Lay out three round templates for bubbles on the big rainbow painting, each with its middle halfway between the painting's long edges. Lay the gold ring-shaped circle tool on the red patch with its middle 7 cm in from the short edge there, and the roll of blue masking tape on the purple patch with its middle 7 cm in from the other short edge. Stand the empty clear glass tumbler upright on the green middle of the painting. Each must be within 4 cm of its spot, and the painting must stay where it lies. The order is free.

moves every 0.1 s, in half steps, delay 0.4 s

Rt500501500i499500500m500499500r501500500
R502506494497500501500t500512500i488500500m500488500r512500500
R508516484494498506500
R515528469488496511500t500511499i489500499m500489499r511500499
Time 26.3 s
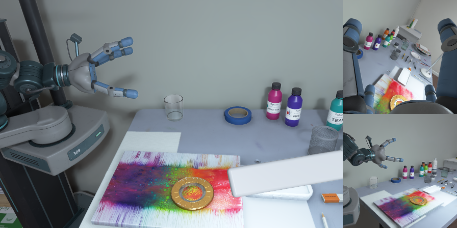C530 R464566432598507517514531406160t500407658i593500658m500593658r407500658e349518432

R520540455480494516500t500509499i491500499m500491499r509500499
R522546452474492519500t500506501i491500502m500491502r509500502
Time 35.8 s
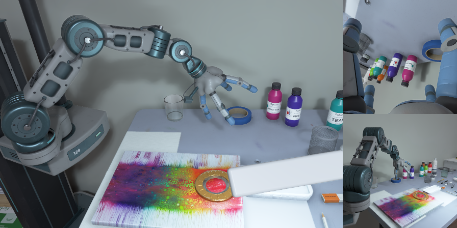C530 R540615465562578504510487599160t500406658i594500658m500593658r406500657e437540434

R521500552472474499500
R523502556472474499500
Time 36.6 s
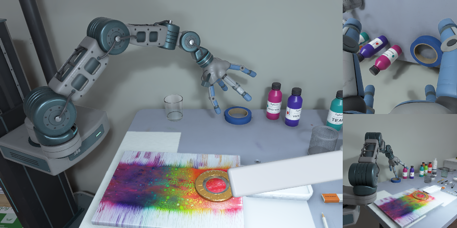C530 R549616487562578498472526592160t500406658i594500658m500593658r406500657e450546451

R528538516488488500500
R515524503
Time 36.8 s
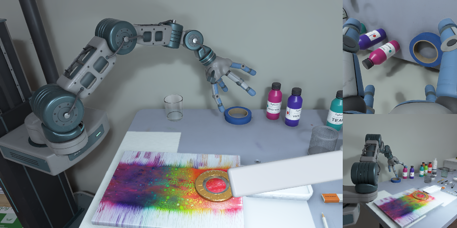C530 R553617493562578496463534586160t500406658i594500658m500593658r406500657e454548457

R507510500
hold
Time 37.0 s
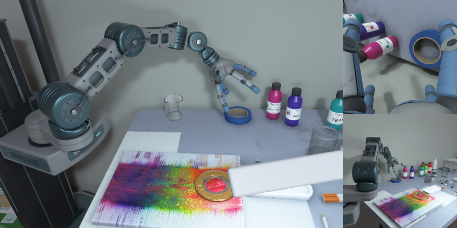C530 R557622498562578494455542579160t500406658i594500658m500593658r406500657e459552463

hold
hold
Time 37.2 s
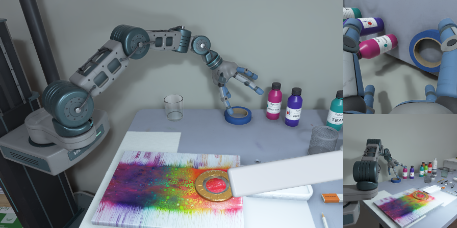C530 R559625499562578493453544576160t500406658i594500658m500593658r406500657e462555466

R498500499
hold
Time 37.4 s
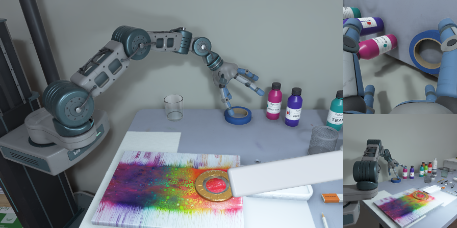C530 R560626499562578493453544576160t500406658i594500658m500593658r406500657e463556467

Rt500496498i504500498m500505498r495500498
Rt500486492i514500492m500514492r486500492
Rt500478486i523500486m500523486r478500486
Rt500478484i523500484m500523484r477500484
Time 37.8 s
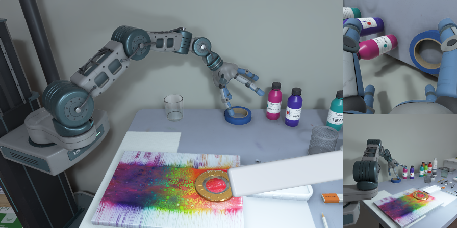C530 R560626499563578493453544576160t500406658i594500658m500593658r406500657e462556467

Ri516500488m500516488
hold
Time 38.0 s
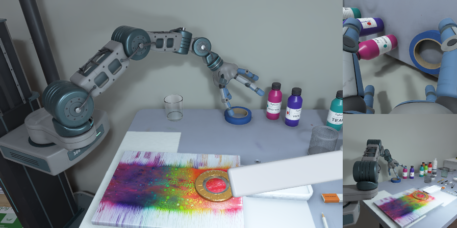C530 R560626499563578493453544576160t500404656i596500657m500596657r404500656e462556467

Rt500497498
hold
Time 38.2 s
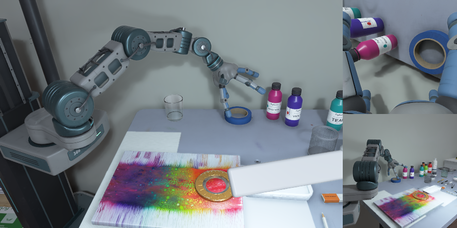C530 R559626499563578493453544576160t500389647i610500648m500610648r390500648e462556467

R502500501t500507504i493500504m500493504r507500504
R506508502t500513509i487500509m500487509r513500509
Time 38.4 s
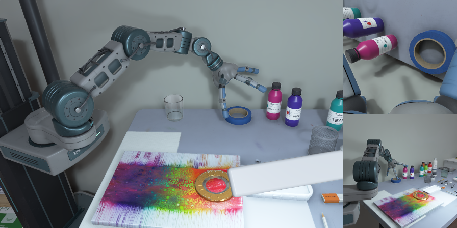C530 R559626499563578493453544576160t500381641i620500641m500620641r380500641e462556467

R511518502t500513509i487500509m500487509r513500509
R519532503t500511507i488500508m500489508r511500508
R524542506t500507505i492500505m500492505r508500505
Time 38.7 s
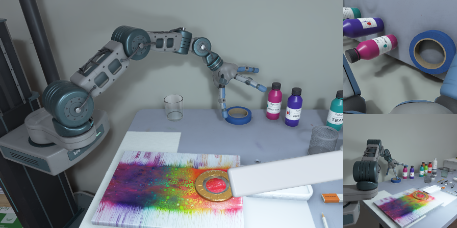C530 R560626499563578493453544576160t500379639i621500640m500621640r379500640e462556467

R526542505t500503502i496500502m500496502r504500502
R521536501t500505503i491500505m500490505r510500505
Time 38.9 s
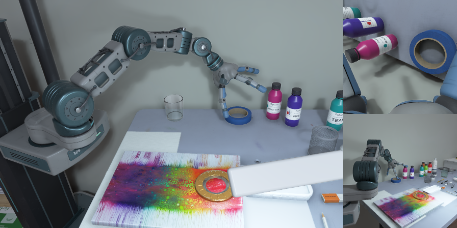C530 R560627499563578494453544576160t500386644i615500643m500615644r385500644e463557467

R514526500t500502501i497500502m500498502r503500502
R509520501t500506503i493500504m500493504r508500504
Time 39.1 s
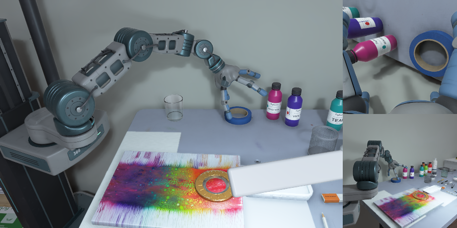C530 R562630499563578493453544576160t500393649i608500649m500607649r392500649e465559468

R506510499498500499500t500499500i501500499m500502499r498500499
Ri502500499
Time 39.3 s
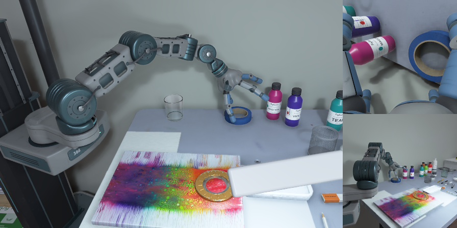C530 R565635500562578493453544576160t500397652i604500651m500604651r396500651e467562469

Rt500498499
hold
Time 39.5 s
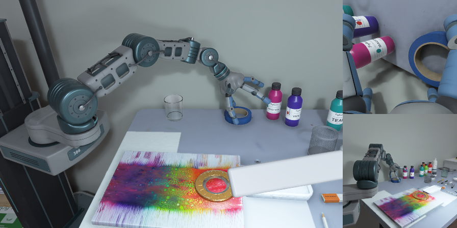C530 R566637500562578493453544576160t500399653i600500653m500599654r401500654e469564470

hold
Rt500513505i490500505m500489505r510500505
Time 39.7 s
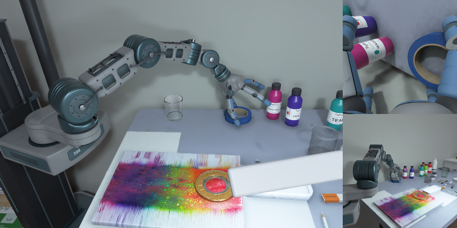C530 R567639500563578493453545576160t500401654i598500654m500598655r402500655e469565470

Rt500512505i489500505
Rt500509503i490500504m500490504r510500504
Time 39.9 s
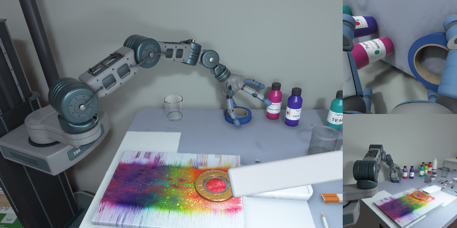C530 R567639500563577493453545576160t500399653i601500653m500601653r399500653e469565471

Rt500513500i489500501m500488501r512500501
Ri487500500m500487500r513500500
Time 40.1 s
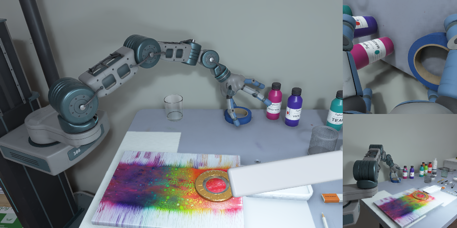C530 R567639500563577493453545576160t500399653i601500653m500601653r399500653e469565471

Rt500502500i494500500m500495500r506500500
Rt500497501i496500502m500497502r501500502
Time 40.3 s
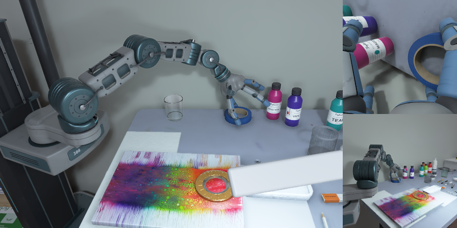C530 R567639500563577493453545576160t500410658i593500657m500593657r407500657e469565471

R500498500t500502503i490500505m500490505r506500504
Rt500509503i482500506m500482506r514500505
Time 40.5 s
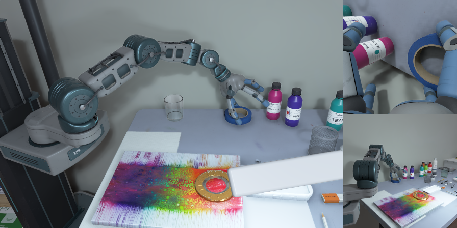C530 R567639500563577493453545576150t500417658i588500657m500587658r414500658e469565471

hold
Rt500505501m500483504
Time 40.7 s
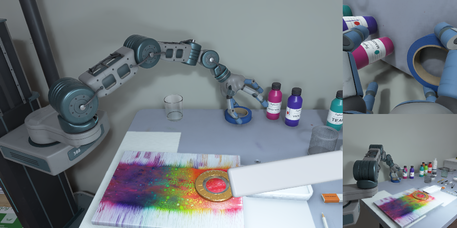C530 R567639500563577493453545576149t500418658i586500656m500586657r418500658e469565471

Rt500502500r504500500
hold
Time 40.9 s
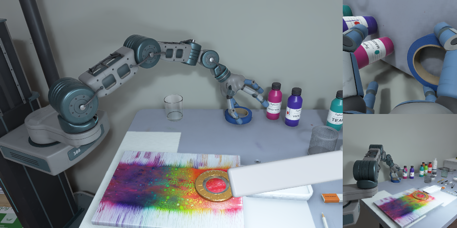C530 R567639500563577493453545576147t500419659i586500658m500586658r421500660e469565471

hold
hold
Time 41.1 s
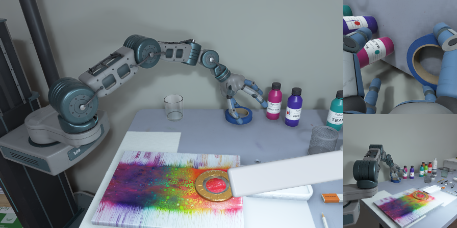C530 R567639500563577493453545576141t500425661i585500659m500585659r429500663e469565471

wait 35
R500496500
R500488500
R498480499
R497472498e493494493
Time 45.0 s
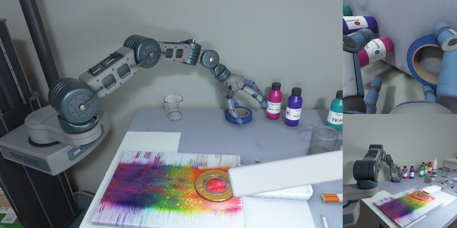C530 R567639500563577493453545576139t500426661i585500659m500585659r432500662e469565471

R494464494e491486492
R489456488e485474486
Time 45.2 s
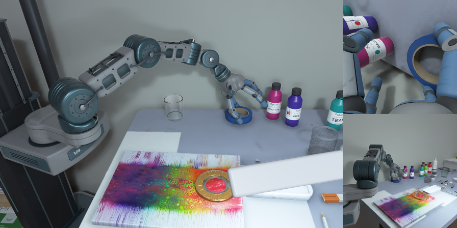C530 R567638500563577493453545576139t500426661i585500659m500585659r432500662e469565471

R484458487
R484464487
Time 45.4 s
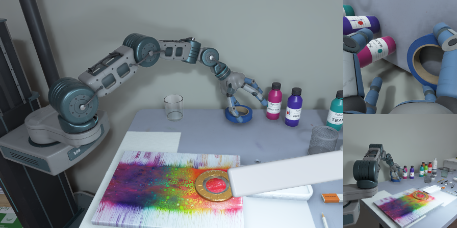C530 R567636500563577493453545576139t500426661i585500659m500585659r432500662e469564470

R489484491
R498494496
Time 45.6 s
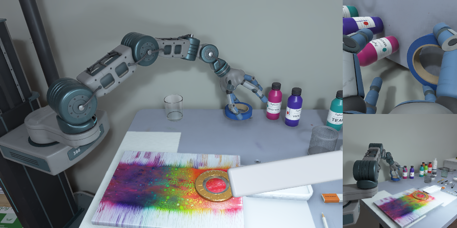C530 R566632499563577493453545576139t500426661i585500659m500585659r432500662e468563470

R499498497
hold
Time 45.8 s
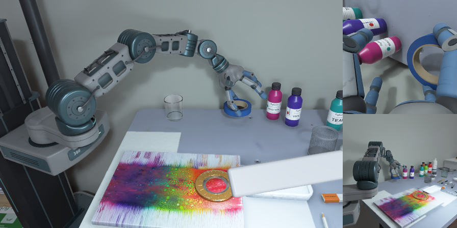C530 R565627498563577493453545576139t500426661i585500659m500585659r432500662e466560468

hold
hold
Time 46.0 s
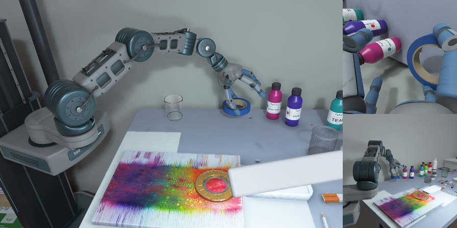C530 R564626497563577493453545576139t500426661i585500659m500585659r432500662e465558467

R489498488
R476496475
R459494454502498501500
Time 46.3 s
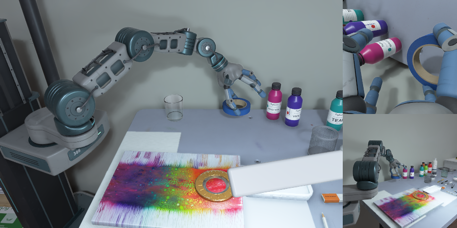C530 R564626497563577493453545576139t500426661i585500659m500585659r432500662e465558467

R445492438
R433492423500496500500
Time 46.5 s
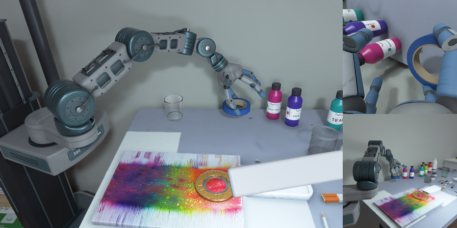C530 R564626497563577493453545576139t500426661i585500659m500585659r432500662e465558467

R425492417e429460430
R422492415499496502500
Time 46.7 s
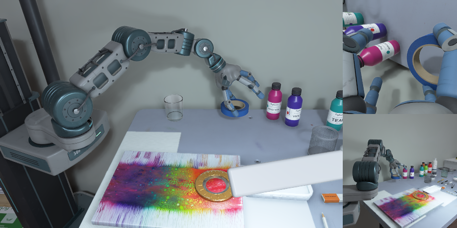C530 R560626494563577493453545576139t500426661i585500659m500585659r432500662e463556464

R422492415501496503500
R421494420501494503500
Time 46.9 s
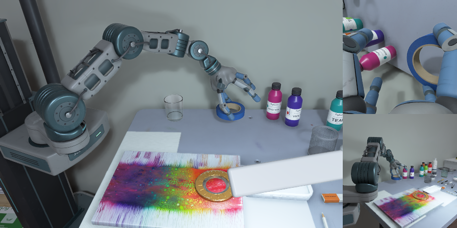C530 R554625486563577494452545576139t500426661i585500659m500585659r432500662e458552458

R419494419
R417494419499496502500
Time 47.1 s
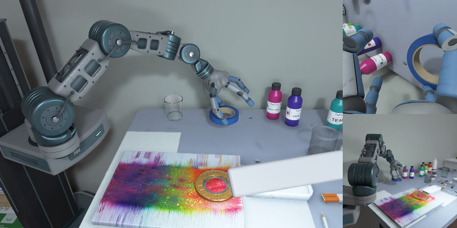C530 R546624478564577495452545575139t500426661i585500659m500585659r432500662e451548451

R416494424499494502500e421462446
R415496425501494503500e420466447
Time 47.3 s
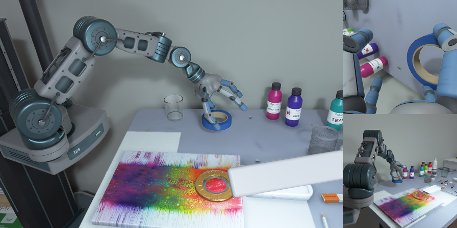C530 R538624469563577496450545574139t500426661i585500659m500585659r432500662e443543444

R412496426501494503500e422466451
R411496428e420466457
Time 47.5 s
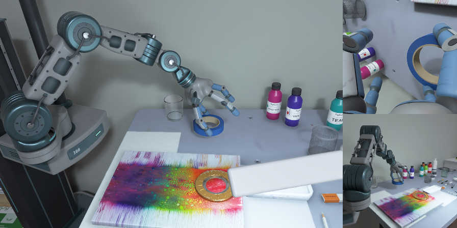C530 R529623461564577497449545573139t500426661i585500659m500585659r432500662e435538437

R409500431500496500500
R408500433500494500500
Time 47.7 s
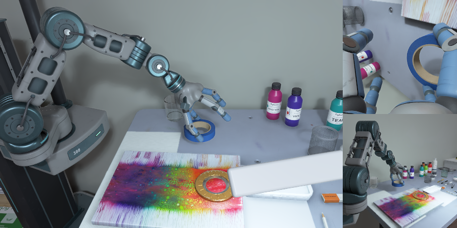C530 R521623453564577498447545572139t500426661i585500659m500585659r432500662e427534432

R408500433501494503500
R410500434501496503500
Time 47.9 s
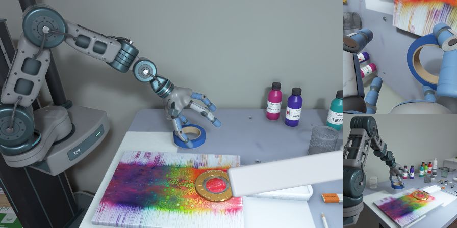C530 R511622445563577500446545571139t500426661i585500659m500585659r432500662e418530426

R407502434501496503500
R407508434
